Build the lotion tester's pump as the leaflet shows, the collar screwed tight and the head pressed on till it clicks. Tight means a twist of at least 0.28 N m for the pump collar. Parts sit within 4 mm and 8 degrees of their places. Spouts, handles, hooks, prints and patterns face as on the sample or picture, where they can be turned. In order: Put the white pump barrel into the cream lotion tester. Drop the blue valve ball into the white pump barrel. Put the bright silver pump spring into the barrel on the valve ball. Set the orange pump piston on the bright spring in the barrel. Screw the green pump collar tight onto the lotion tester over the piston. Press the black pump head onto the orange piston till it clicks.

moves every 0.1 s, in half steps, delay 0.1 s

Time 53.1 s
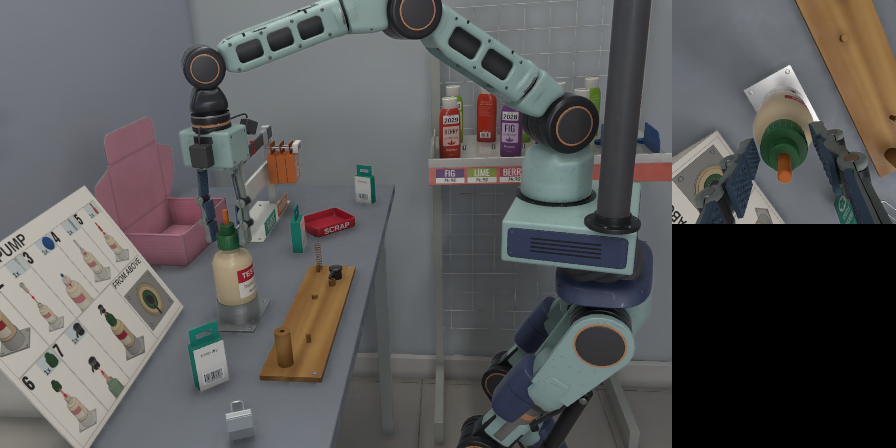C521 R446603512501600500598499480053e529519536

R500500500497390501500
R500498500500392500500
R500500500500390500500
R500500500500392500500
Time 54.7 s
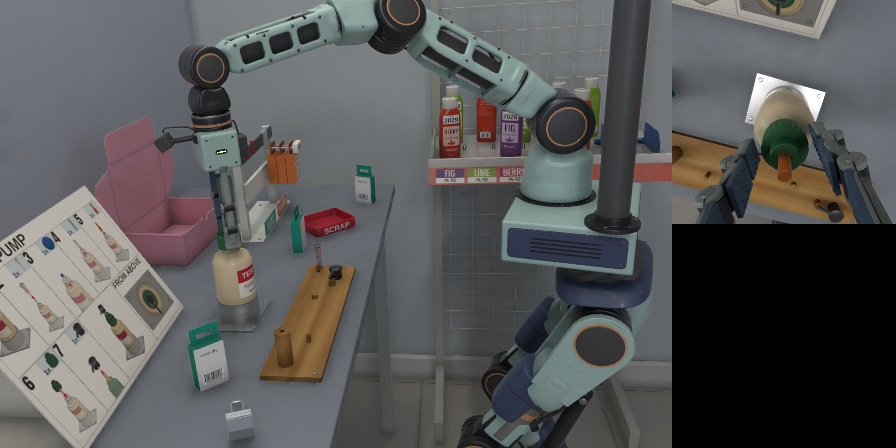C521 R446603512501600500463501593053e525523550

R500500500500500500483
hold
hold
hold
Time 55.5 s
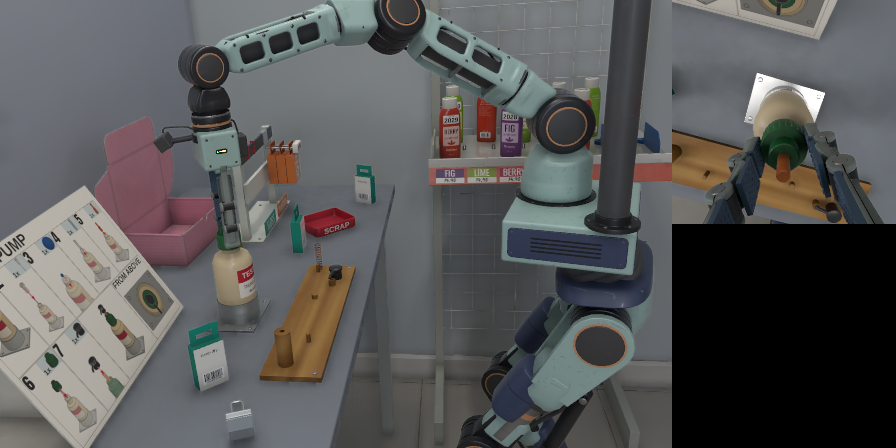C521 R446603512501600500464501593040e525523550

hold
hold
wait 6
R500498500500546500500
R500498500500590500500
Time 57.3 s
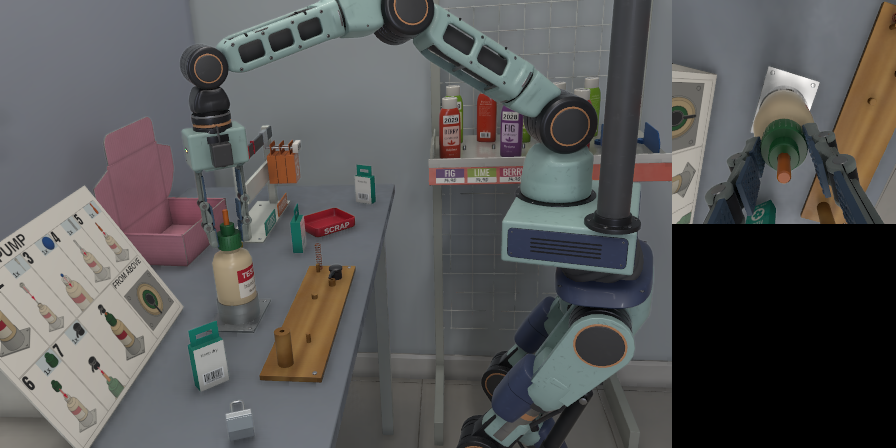C521 R446603512500600500598500518040e528519542

R502498501500610500500
R502498501500608500500
R502498501499610497500
R502498501499608497500
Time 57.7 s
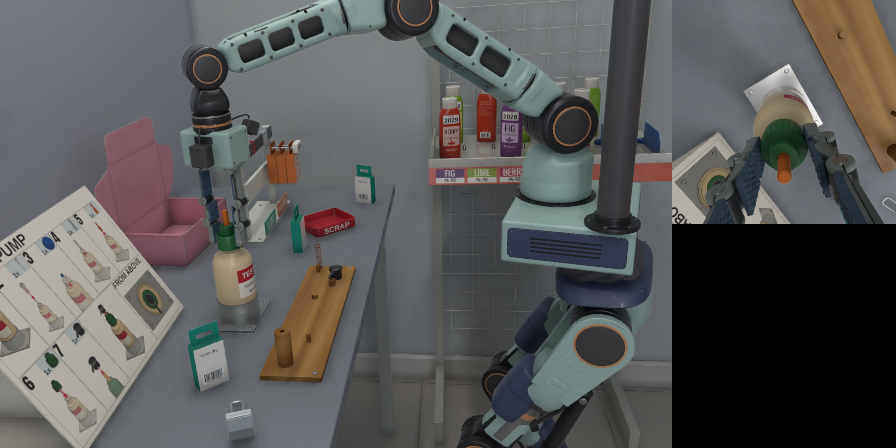C521 R446603512500600500586499449040e529519539

R502498501499608497500
R502498501499608497500
R502498501498610499500
R502498501498608499500
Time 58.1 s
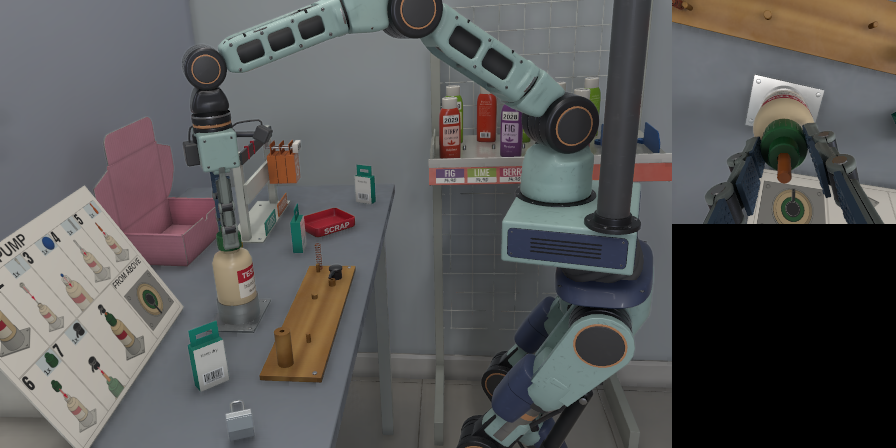C521 R446603512500600500511500401040e530518534

R502498501498608499500
R502498501498610499500
R503498499498608499500
R503498499498610499500
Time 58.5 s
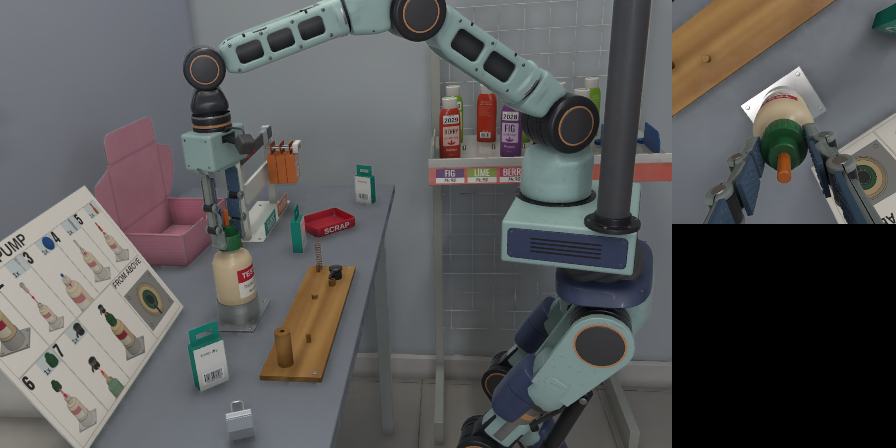C521 R446603512500600500443500418040e531518531

R503498499498610499500
R503498499498610499500
R503498499500608500500
R503498499501610498500
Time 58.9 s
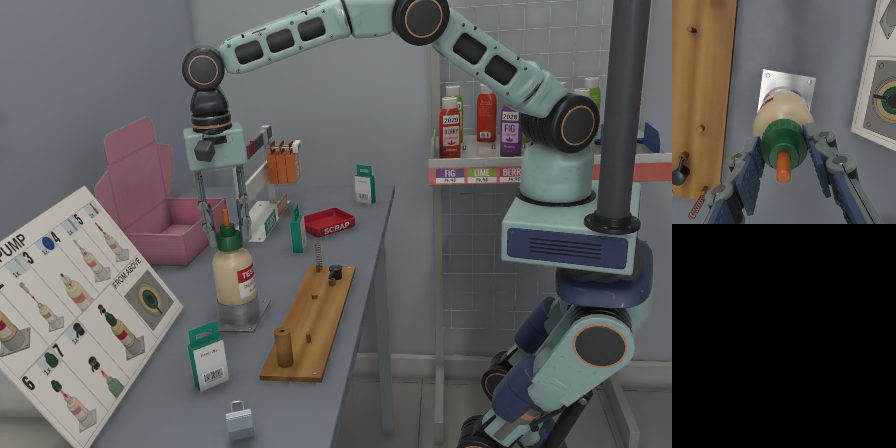C521 R446603512500600500401500485040e532519527

R503498499501610498500
R503498499499610497500
R503498499499608497500
R503498499499604497500
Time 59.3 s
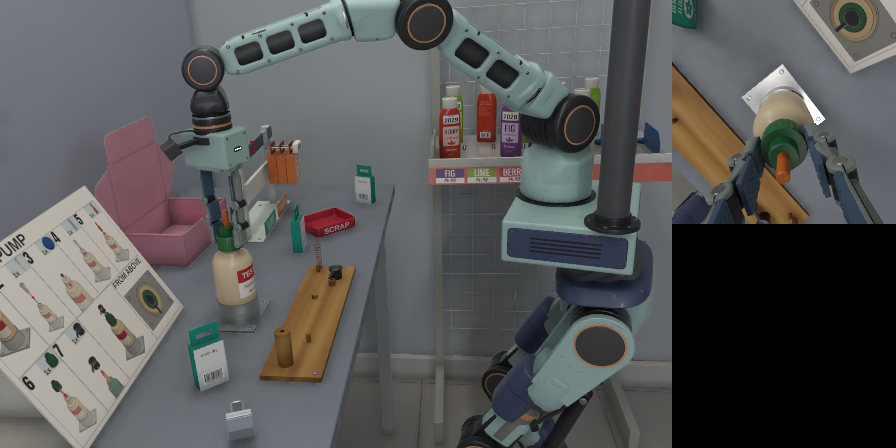C521 R446603512500600500428500570040e533520522

R501498498499580497500
R503498499501558498500
R503498499500544500500
R503500499500538500500
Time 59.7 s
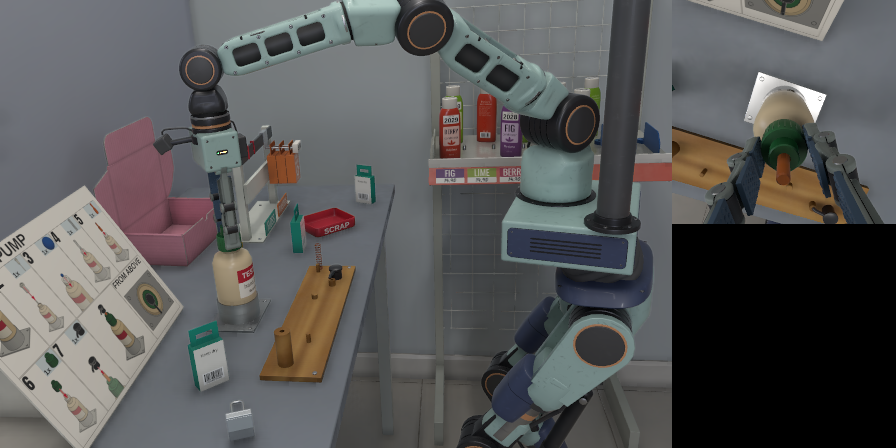C521 R446603512501600500465501594040e533521520

R503500499500540500500
R502502501499542497500e502520468
R503500499499532497500e502524461
hold
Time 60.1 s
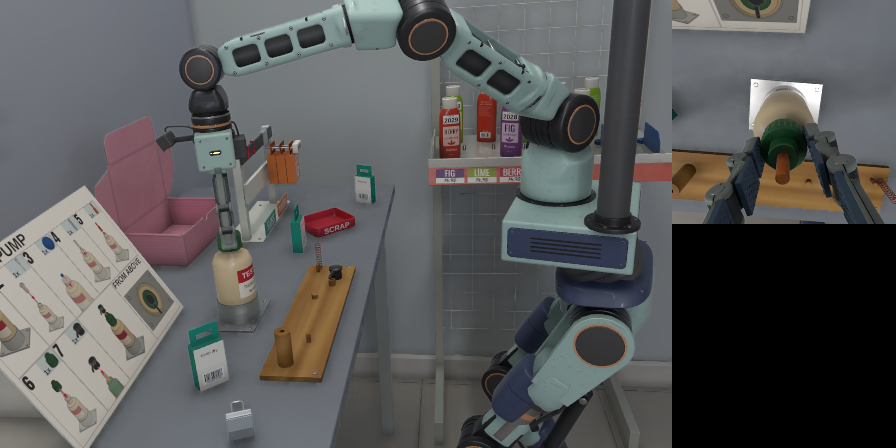C521 R446603512501600499485501599041e533522517

hold
R503500499500506500513
hold
hold
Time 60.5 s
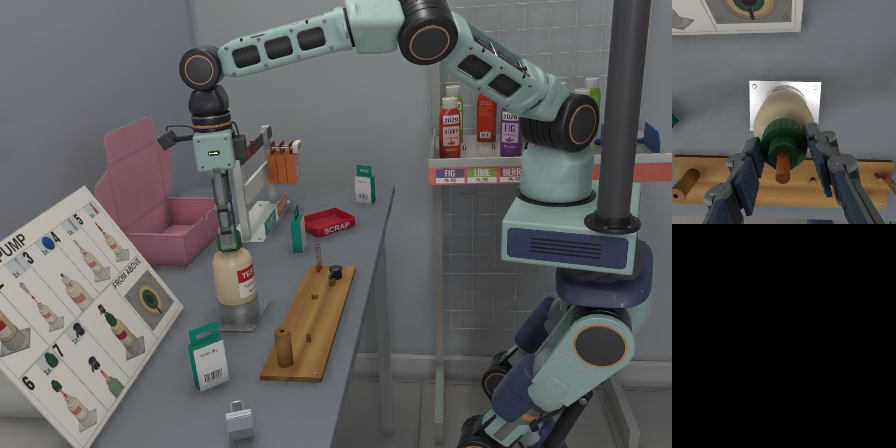C521 R447603512501600499489501599051e534523514

hold
R499500502
R499482502
R499456502e503498499
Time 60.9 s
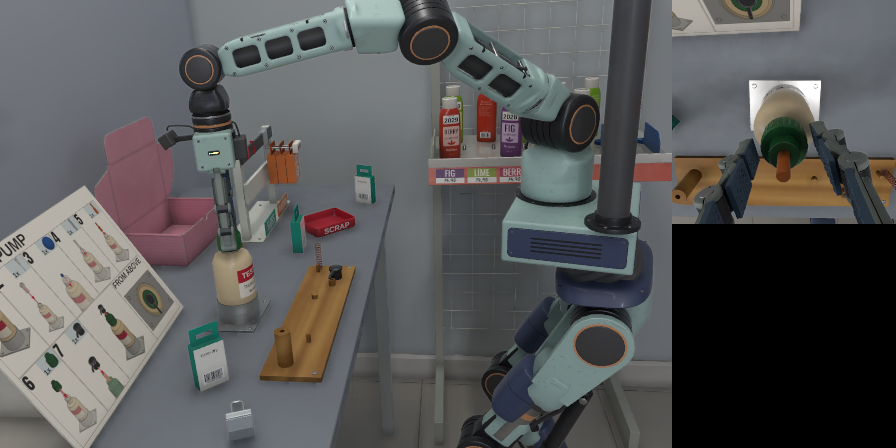C521 R447603512501600499490501600054e534523514

R510442507e514486497
R527450513500498500487
R549472532500484500500
R570502546500464500500
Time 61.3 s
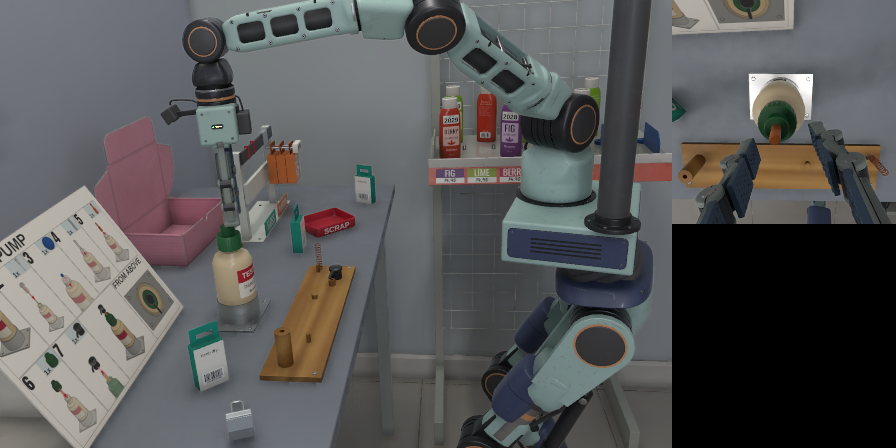C521 R450592514500600499488501599047e537519514

R584528550500448500500
R585546548501436498500
R579558547501430498500
R575566546501428498500
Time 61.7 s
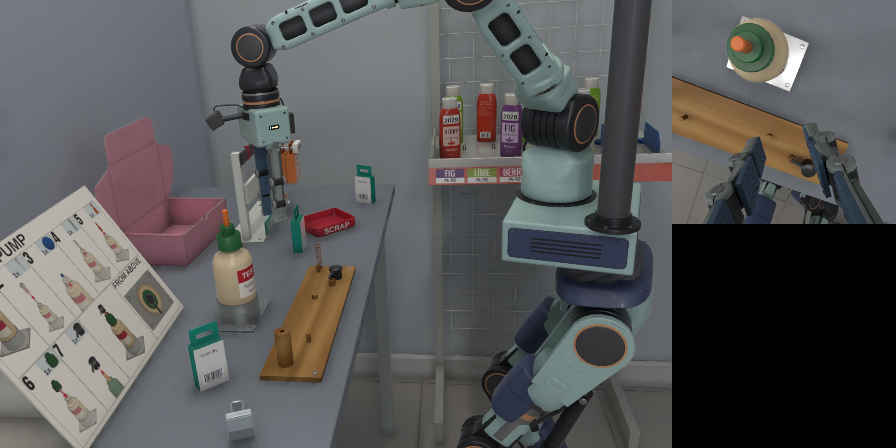C521 R468599525500600499449501586041e550505517

R573568545500428500500
R570574543500428500500
R561574538502436501500
R553574532501446498500
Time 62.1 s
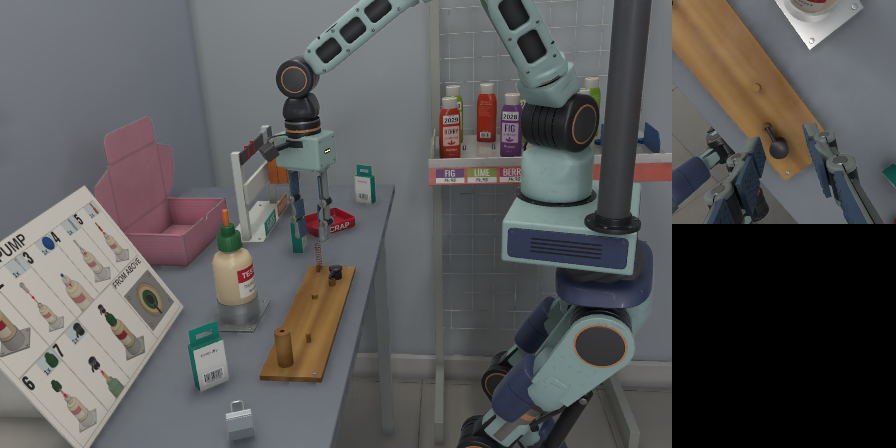C521 R485617535500600500410500543041e557497526

R541564525501460498500
R527556517500474500500
R513532506500488500500
hold
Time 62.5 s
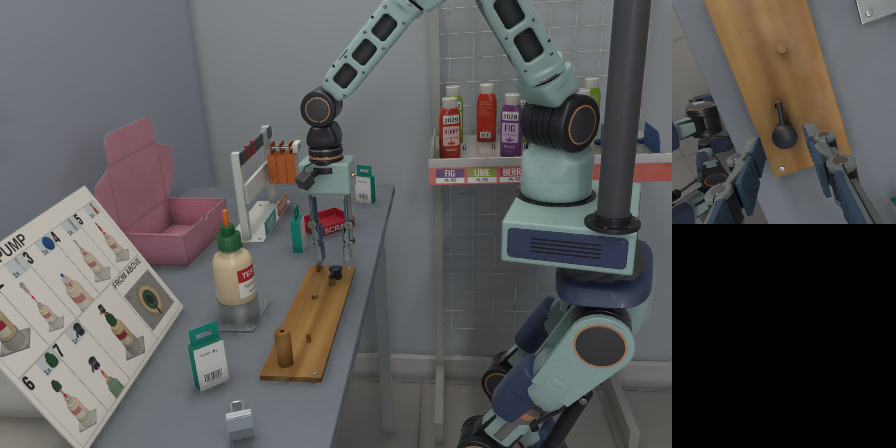C521 R491628539500600500403500524041e555498528

hold
R497512501500500500500
R497524501
R497526501
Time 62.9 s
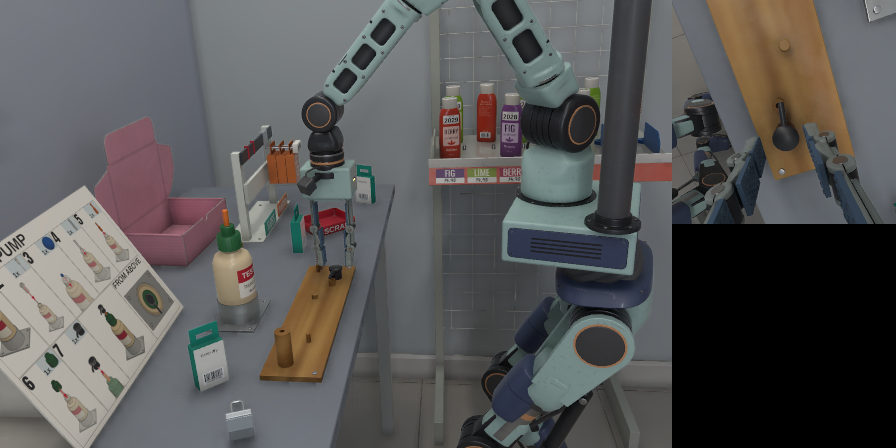C521 R491631539501600500403501523041e553499527

R499522502
R500514500
R500510500500500500472
hold
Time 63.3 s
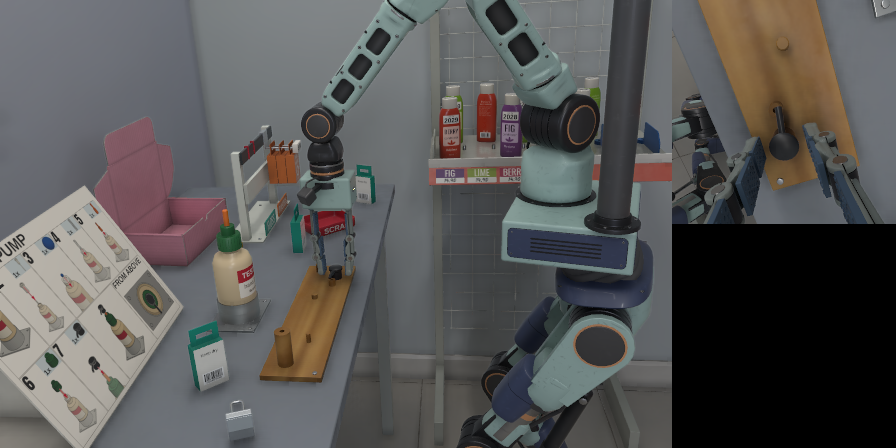C521 R491634539501600500403501523041e551501527

R500502500
hold
hold
hold
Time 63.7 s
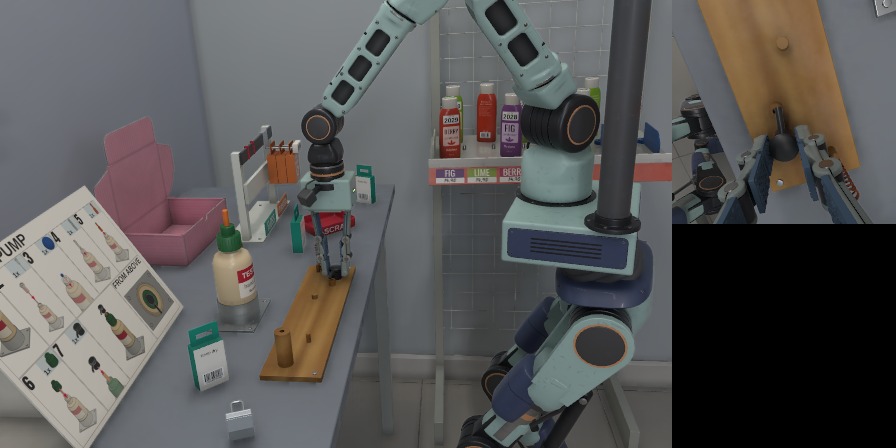C521 R491635539501600500403501523024e551501527

R500498500
R498482499500498500500
R495464497500496500500
R483448489500482500500
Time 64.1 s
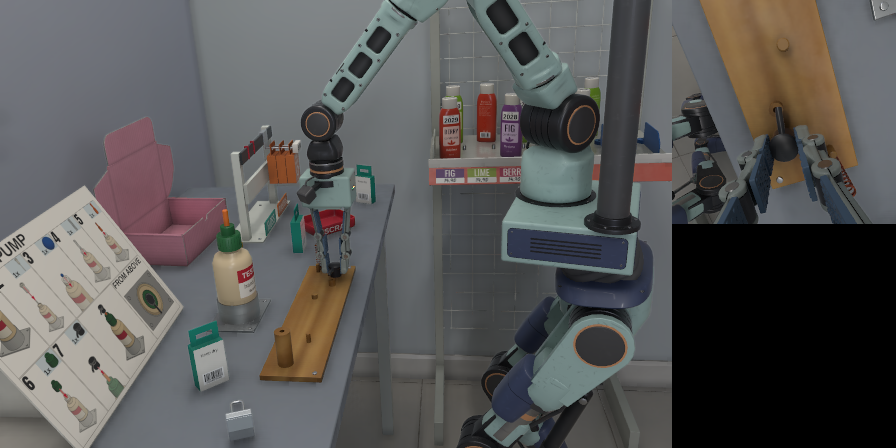C521 R490631539501600500402501521023e553500528

R472436481500466500500
R460428477500450500500
R452424471500438500500
R449424469500430500500
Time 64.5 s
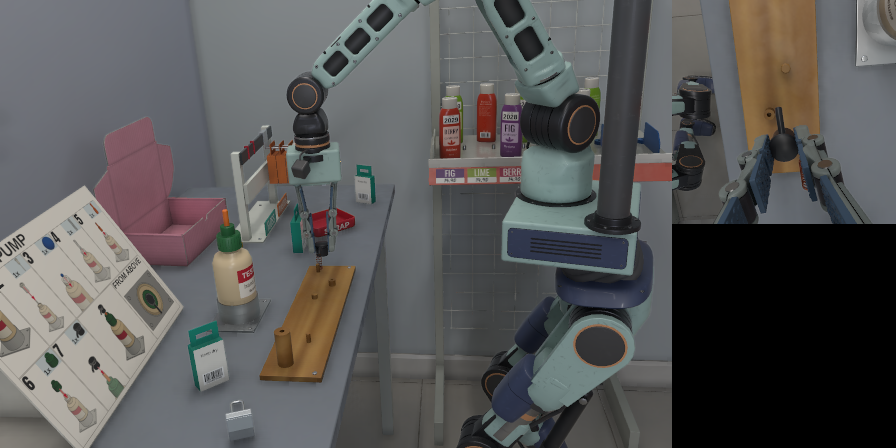C521 R482615534501600500401501486023e556497530

R447430468500428500500
R447432468500426500500
R449438469500428500500
R447440468499428502500
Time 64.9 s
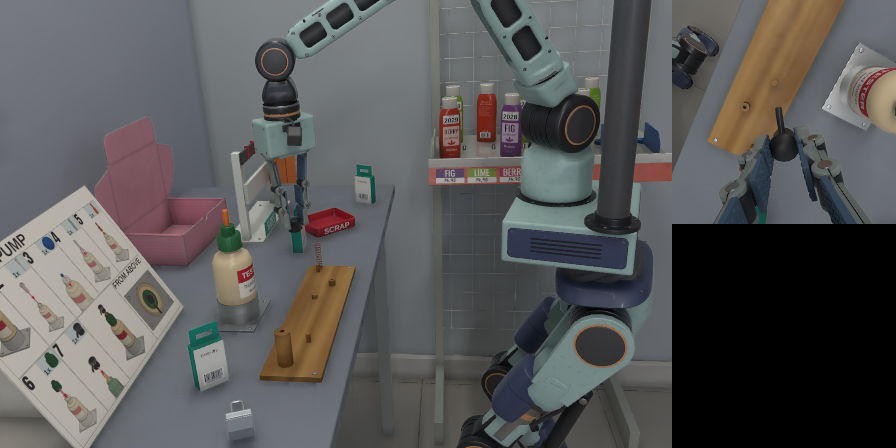C521 R471600527501600500423501436023e553499531

R445440467499428502500
R440440463500430500500
R435440460500430500500e452540490
R435448460500438500500
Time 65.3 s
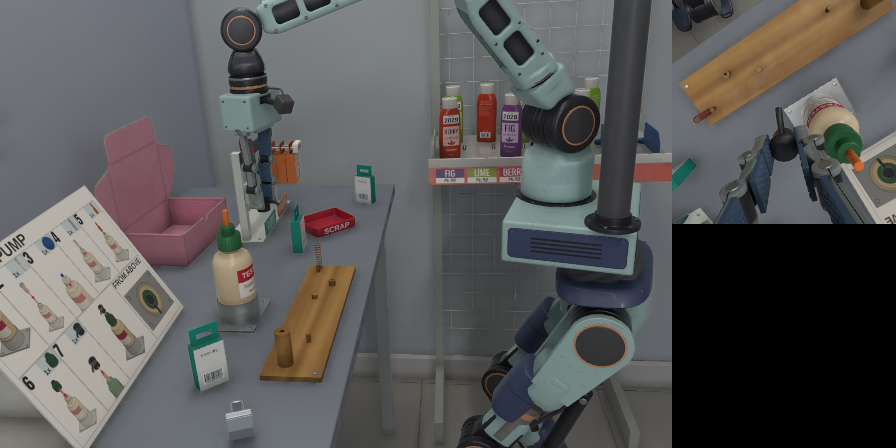C521 R458587519501600500467501406023e544505531

R439462462499450502500
R449482469497466501500
R461502475498480499500
R478508486500490500500
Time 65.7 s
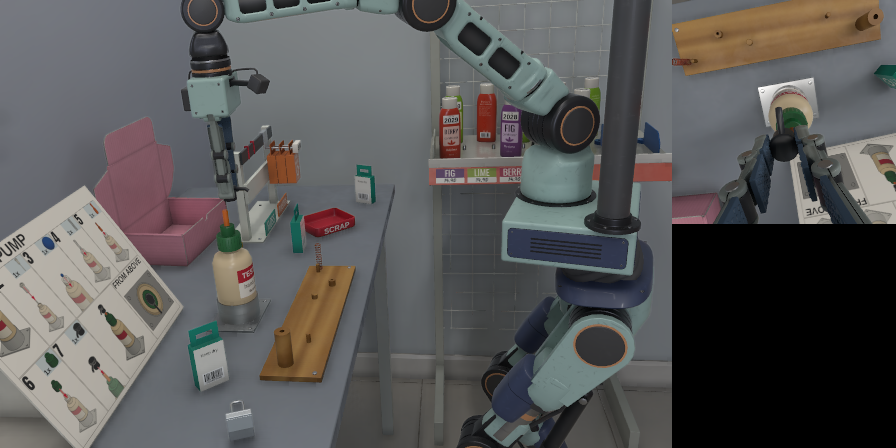C521 R447582512501600500494500400023e533517529

hold
hold
hold
hold
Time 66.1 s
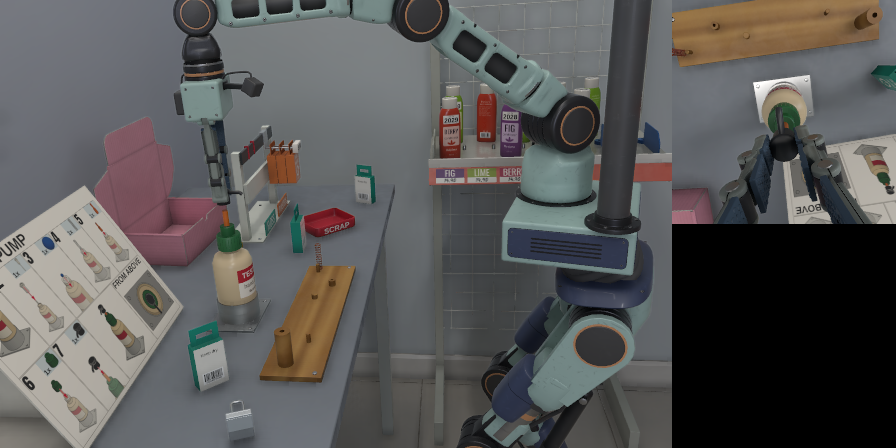C521 R446583512501600500496500400023e532518529

hold
hold
R500502500
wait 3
R500508500
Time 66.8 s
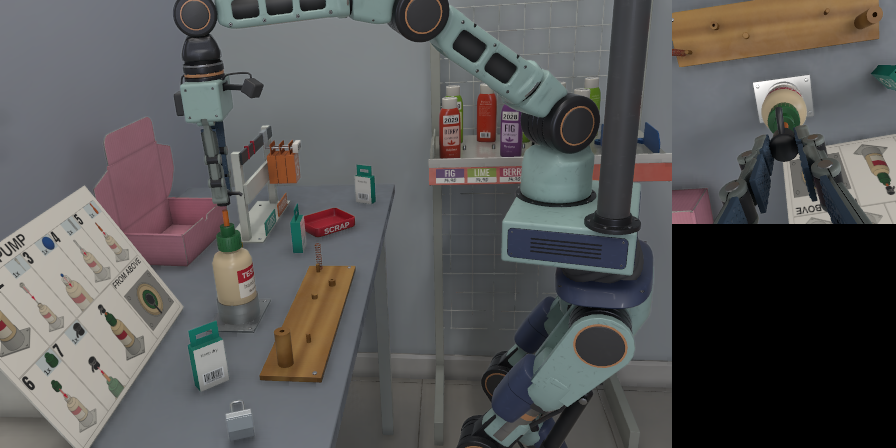C521 R446583512501600500496500400023e532518529

R500516500
R500518500
R498514499
R500510500
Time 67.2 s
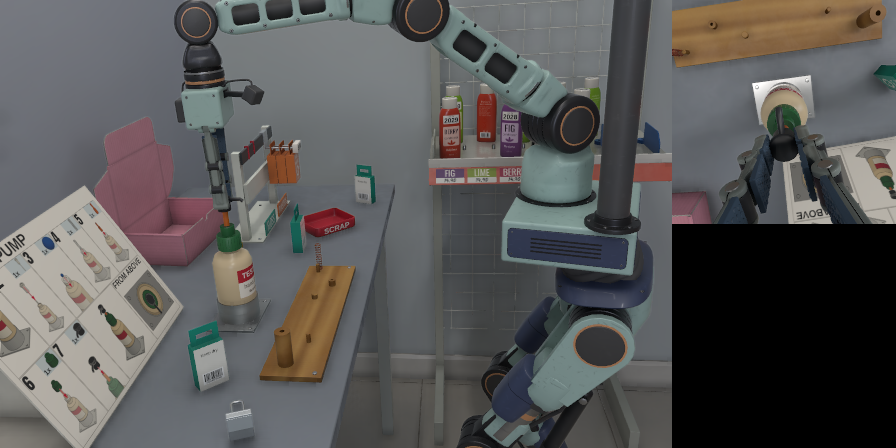C521 R446586512501600500496500400023e532518529

R500512500
R500520500500500500500
R498524499
R498528499
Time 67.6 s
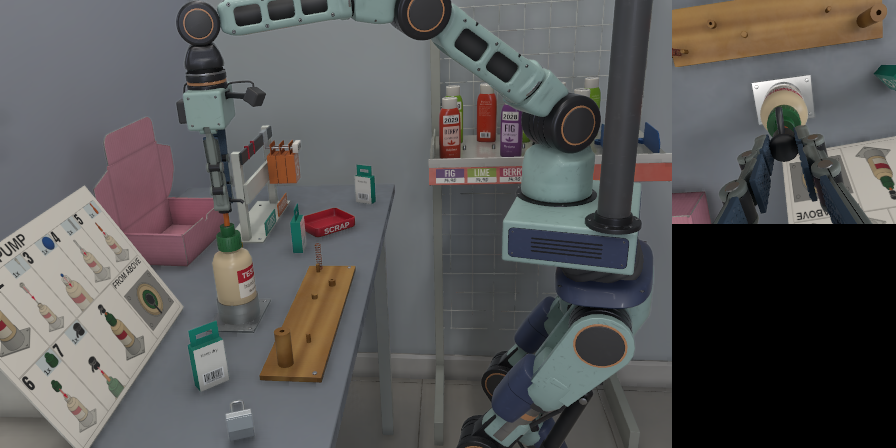C521 R446587512500600500496500400023e532517529

R497524501
hold
hold
hold
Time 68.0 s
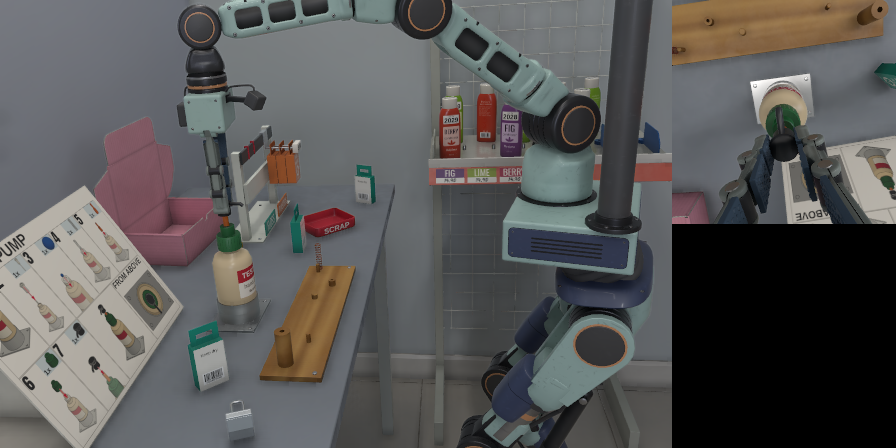C521 R446588512499600500496500400023e533517529

hold
R501522496499478497500
R501522491499466497500
R501522491501512498500
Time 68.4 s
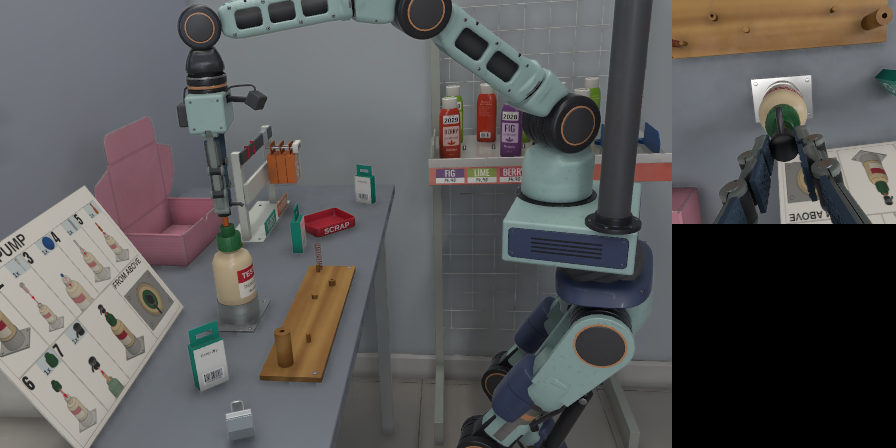C521 R446588511499600499506499400023e533517529

R500522493499562497500
R499522494499534497500
R499522494499484497500
R499522494499476497500
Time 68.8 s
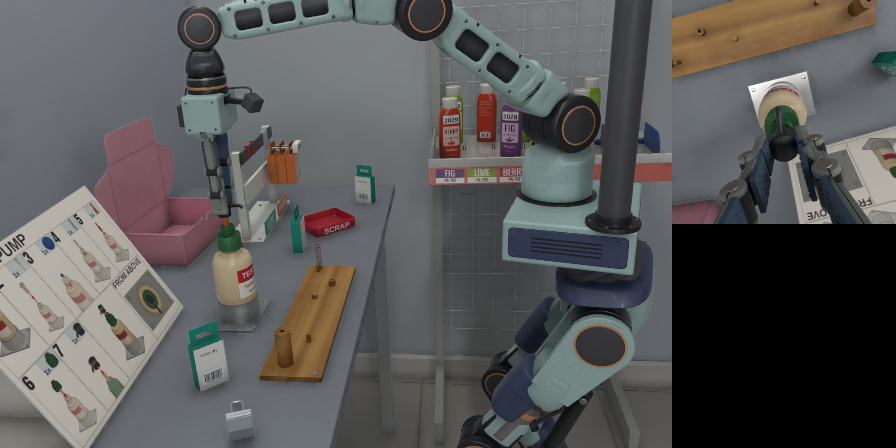C521 R446588511499600500491500400023e533517528

hold
R499520494499496497500
hold
hold
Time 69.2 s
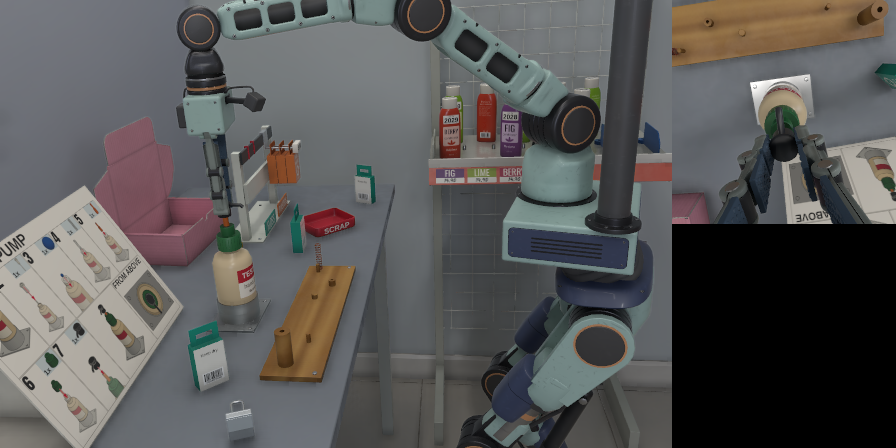C521 R446588511500600501496501400023e532518529

R499522494498478499500
R499522494498466499500
R499522494498512499500
R499522494499560497500
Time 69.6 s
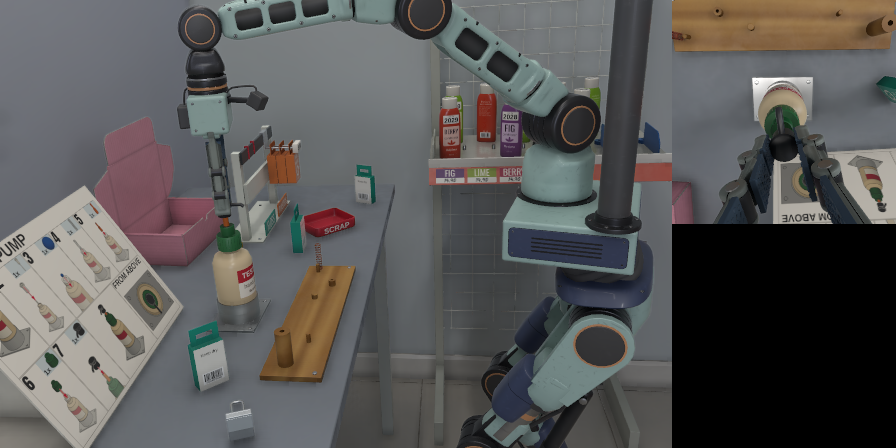C521 R446588511499600500501500400023e533517529

R499522494499534497500
R499522494499484497500
R499522494498476499500
hold
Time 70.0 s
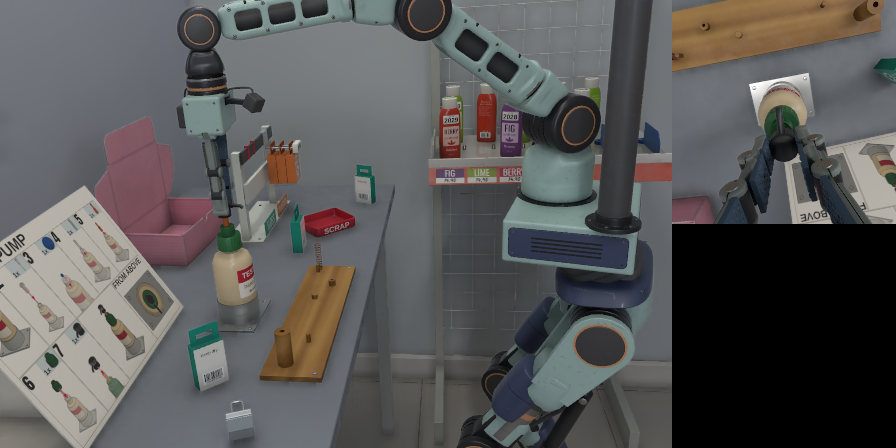C521 R446588511499600500494500400023e533517529

R499522494499496497500
hold
hold
R499522494499478497500
